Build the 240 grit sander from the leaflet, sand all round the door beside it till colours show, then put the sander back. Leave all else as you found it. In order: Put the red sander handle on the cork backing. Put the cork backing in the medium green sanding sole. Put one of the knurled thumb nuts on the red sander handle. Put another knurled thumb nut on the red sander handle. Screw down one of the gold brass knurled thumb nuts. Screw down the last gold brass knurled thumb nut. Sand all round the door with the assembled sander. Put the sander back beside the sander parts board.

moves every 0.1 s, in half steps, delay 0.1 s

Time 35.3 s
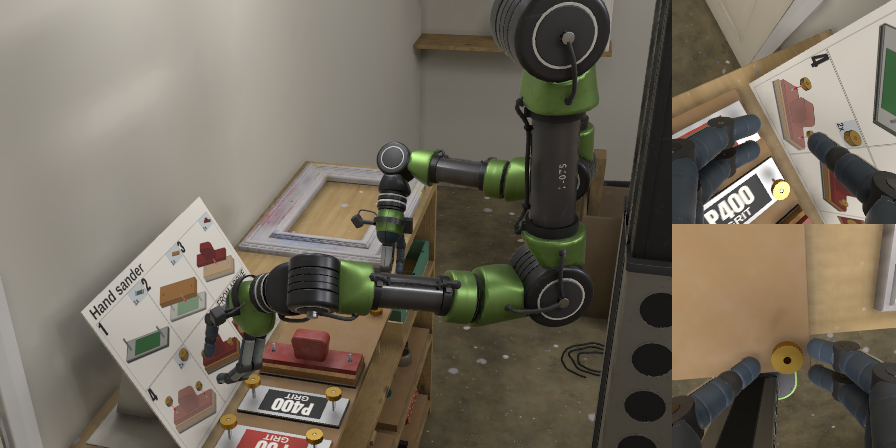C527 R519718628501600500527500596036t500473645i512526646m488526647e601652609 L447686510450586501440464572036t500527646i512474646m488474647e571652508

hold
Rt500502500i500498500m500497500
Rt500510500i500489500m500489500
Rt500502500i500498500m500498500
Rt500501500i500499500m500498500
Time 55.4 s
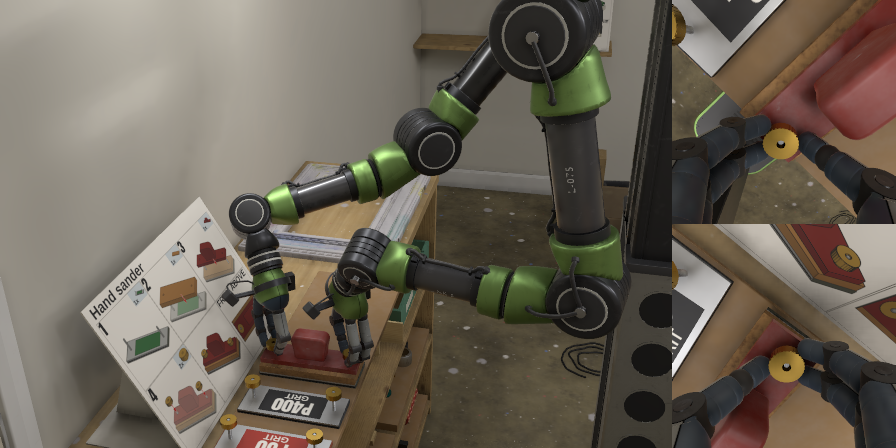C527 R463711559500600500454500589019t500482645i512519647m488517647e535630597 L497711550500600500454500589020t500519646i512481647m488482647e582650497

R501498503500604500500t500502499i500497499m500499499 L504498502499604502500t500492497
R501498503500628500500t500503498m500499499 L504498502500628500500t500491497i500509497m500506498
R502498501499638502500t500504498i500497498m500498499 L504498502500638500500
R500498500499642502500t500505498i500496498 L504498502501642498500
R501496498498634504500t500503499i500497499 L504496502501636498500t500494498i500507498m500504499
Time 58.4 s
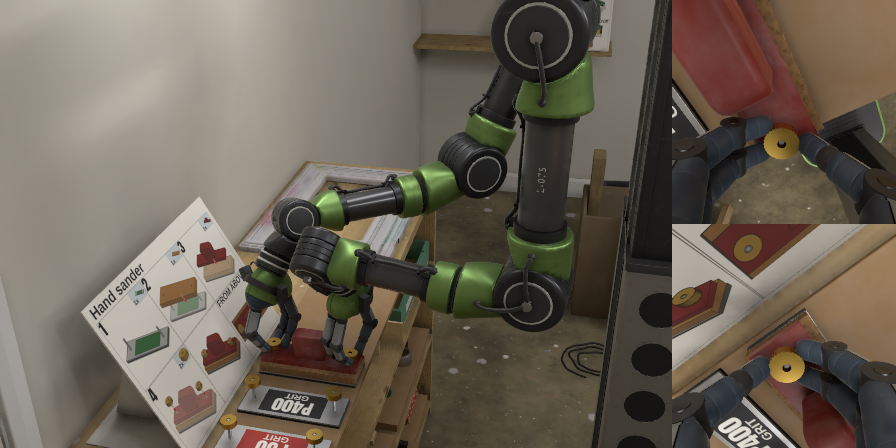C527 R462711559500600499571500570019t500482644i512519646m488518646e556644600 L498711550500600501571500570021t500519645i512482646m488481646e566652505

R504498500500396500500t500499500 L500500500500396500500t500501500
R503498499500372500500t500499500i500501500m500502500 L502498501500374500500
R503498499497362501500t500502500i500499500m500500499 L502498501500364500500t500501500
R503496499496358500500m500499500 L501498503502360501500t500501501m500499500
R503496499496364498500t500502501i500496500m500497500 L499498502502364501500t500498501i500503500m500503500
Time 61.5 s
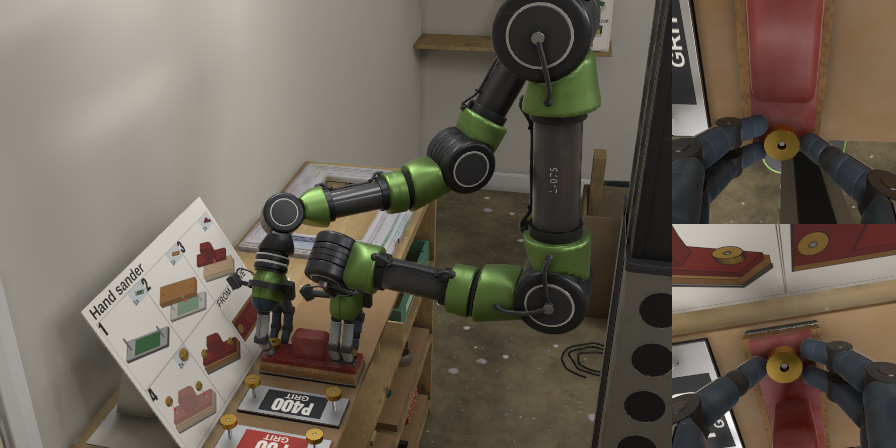C527 R463712560500600501524499597026t500478645i512521647m488521646e550641600 L497711551500600499524501597025t500521645i512479646m488479646e572652503

R503496497496364498500t500503501i500496500m500497501 L502498501501366503500t500498501i500503501m500504500
R505494498496400498500i500495500m500496500 L501498503503400503500t500497501i500504501m500505500
Rt500505500i500495500m500495500 Lt500495500i500505500
R504496502499492497500t500504499i500498499m500496499 L501498503503492503500t500497499i500502499m500503499
R502498501501528498500t500506497i500495498m500494498 L501498503501528503500t500495498i500504498m500505498
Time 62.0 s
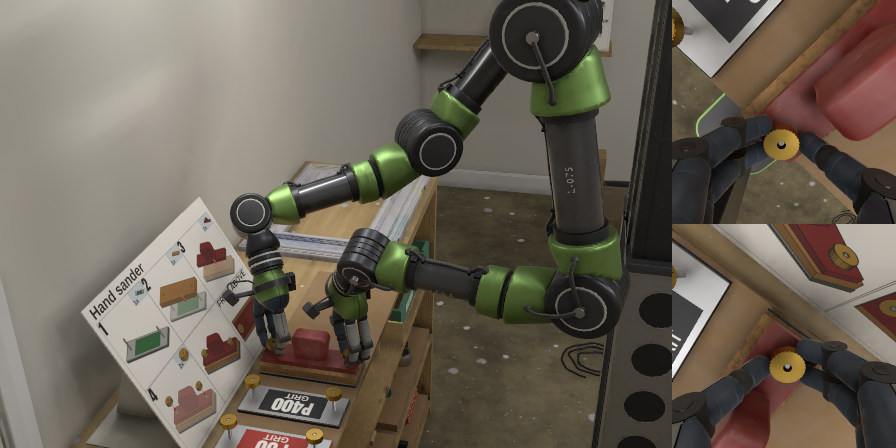C527 R463711559500600500454500589018t500482646i512518647m488518647e535631597 L497711550500600500455500589019t500518646i512483647m488482647e582650497

R502500501500570500500t500508496i500493497m500493497 L504498502499570502500i500504498m500507497
R502498501500604500500 L504498502499604502500t500494498
R501498503499628502500t500508497i500493498m500493498 L504498502500628500500
R501496503499638502500i500492498 L504498502500638500500t500493497i500505499m500507498
R500496500499640502500t500509497m500493498 L504496502501642498500t500492497m500508498
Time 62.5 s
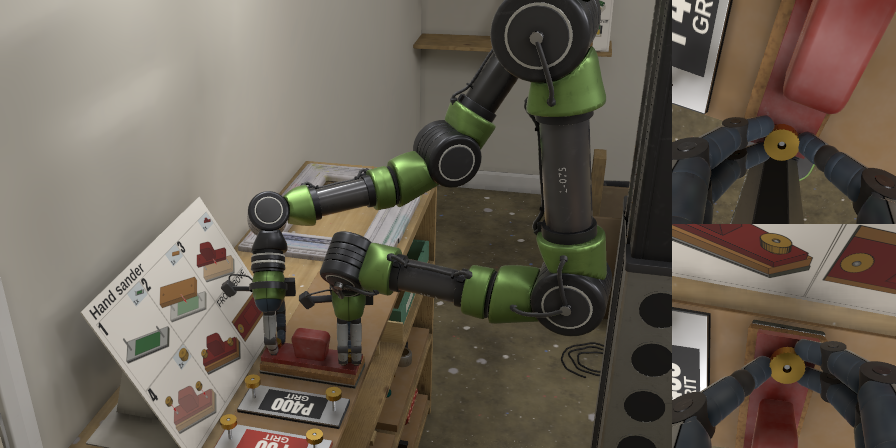C527 R463712559501600501510499599015t500484644i512517646m488516646e544637599 L497712550499600499510501599018t500518645i512484646m488483646e577651500

R501496498498634504500t500507498i500494498m500495498 L504496502501636498500t500494498i500504499m500506498
R499496497497600503500t500502499i500498499m500498499 L504496502502600496500t500498499i500501499m500502499
Rt500499500i500501500m500501500 Lt500501501i500499500m500499500
R501496498499508502500t500498500i500502500m500502500 L502496501501510498500t500503500i500497500m500498500
R503498499499472502500t500497500i500503500m500503500 L502498501500472500500t500504500i500497500m500497500
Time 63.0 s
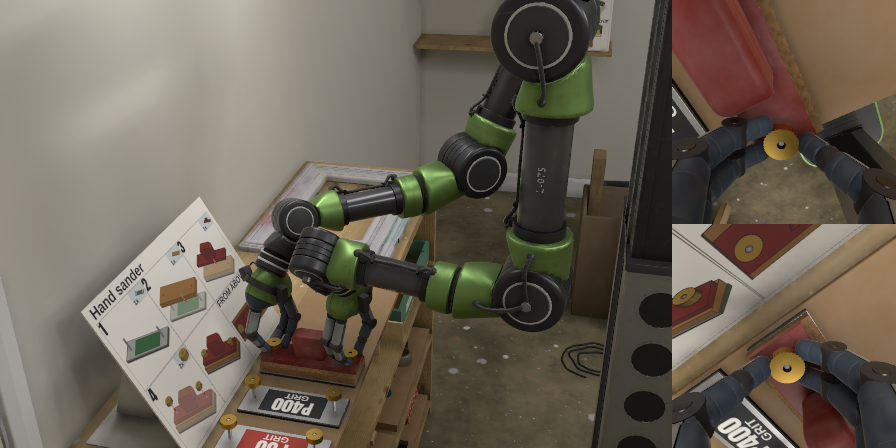C527 R462711559501600499573500569018t500482645i512517646m488517646e556644600 L497711551500600501573500569020t500519645i512483646m488482647e565652506

R504498500500430500500t500497500i500503500m500503500 L502498501500430500500i500496500m500497500
R504498500500396500500 L502500501500396500500
R504498500500372500500i500502500m500502500 L499500502500372500500t500502500
R503498497497362501500t500501500i500499500m500499500 L499498502500362500500t500501500m500501500
R503496499497358501500t500500501i500499500m500499500 L499498502502358501500t500497499i500503499m500504499
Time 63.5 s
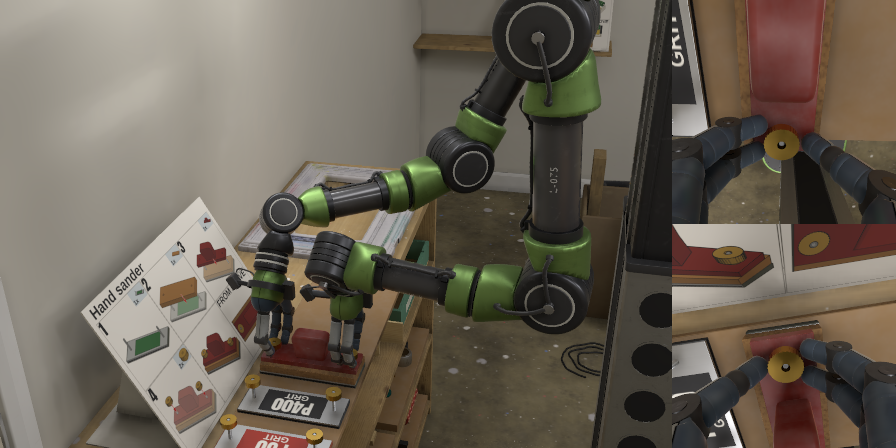C527 R463712559500600501523499597024t500479645i512521646m488521646e550641600 L497712550500600499524500597027t500523645i512479646m488478647e572652503

R503496499496364498500t500502501i500496500m500497500 L500496500501364503500t500497500i500503500m500504500
R504494500496400498500t500503501i500495500m500496500 L501496503503400503500t500496500i500504500m500505500
Rt500501500i500499500m500499500 L501496503t500497501i500503501
R504496500499492497500t500504498i500497499m500497499 L501498503503492503500t500496501i500503501
R504498502501528498500t500508497i500494498m500494498 L501498503501528503500t500499499i500501499m500502499
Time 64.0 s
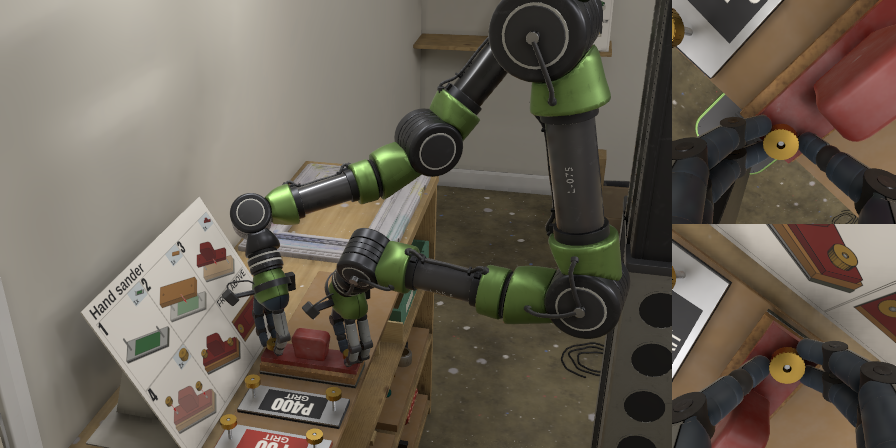C527 R463711559500600500454500589020t500481646i512519647m488518647e535631597 L497711550501600500454500589020t500519645i512482647m488482647e582650497

R502498501500570500500t500510496i500492497m500492497 L504500502499570502500t500495498i500504498m500506498
R502498501500604500500t500507498i500493498m500494498 L504500502499604502500t500492496i500507497m500509497
R502498501500628500500t500508497i500492497m500493498 L504498502500628500500
R502498501499638502500m500493498 L504498502500640500500t500491497i500507498m500508498
R502498501499642502500i500491497 L504498502501644498500
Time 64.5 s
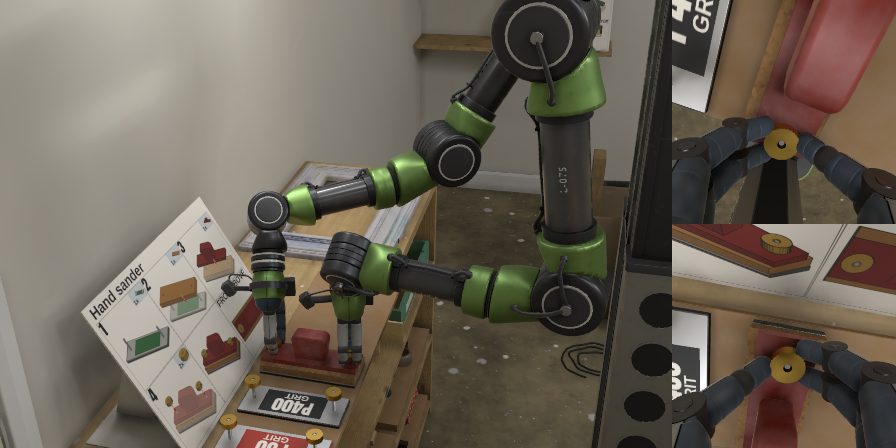C527 R463712560501600501519499598017t500483644i512518646m488517646e547639600 L497712550499600499519501598016t500517644i512484646m488485646e575651502

R501496498498636504500t500506498i500494498m500495498 L504496502501638498500t500494498i500505499m500506498
R501496498498600504500t500502500i500498500m500499500 L504496502501602498500t500498499i500501499m500502499
Rt500499500i500501500m500501500 Lt500501500i500499500m500499500
R501496498498510504500t500498500i500502500m500503500 L501498503501510498500t500502500i500497500m500498500
R503498499499472502500t500497500i500503500m500503500 L501498503501472498500t500503500i500496500m500497500
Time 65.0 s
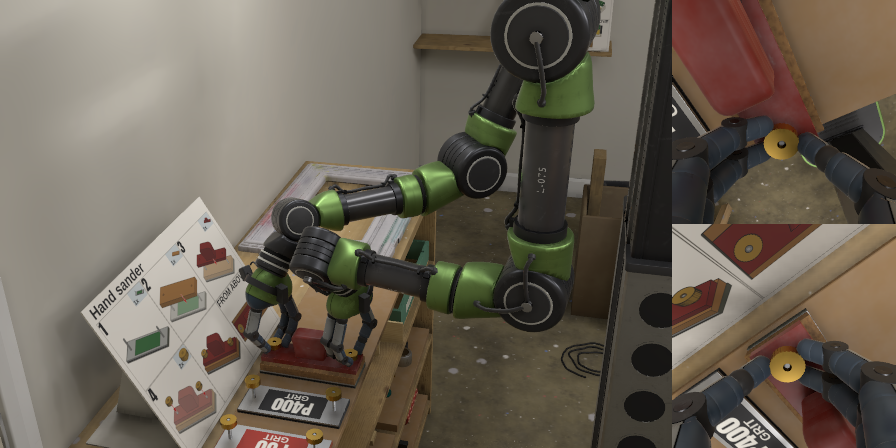C527 R462711559501600500572500569019t500482645i512519647m488518646e556644600 L498711550499600500573500568018t500518645i512483646m488484647e565652505

R503498499500430500500i500503500m500503500 L499498502500430500500t500503500m500497500
R503498499500396500500t500498500 L500498500500396500500t500502500
R503498499500374500500t500498500 L500498500500374500500m500498500
R503498499497362501500t500500501i500499500m500499500 L502498501502362501500t500501501i500499501m500499500
R503496499496358500500m500499500 L502498501502358501500i500500501
